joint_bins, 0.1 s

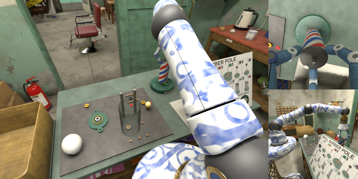R joints 17 64 -51 52 44 79 65, 555 -371 194, -1 -2 -100, -50 -87 2, 52, tips 0 -33 146, 30 18 146, -30 18 146. Torso joints 591. Base. Camera 101 181 589, 61 -44 -66, -59 -80 -1

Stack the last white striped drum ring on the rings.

128 128 128 128 128 128 128 98 128 126 128 129 129 128 127 129 128 128 128 128 128
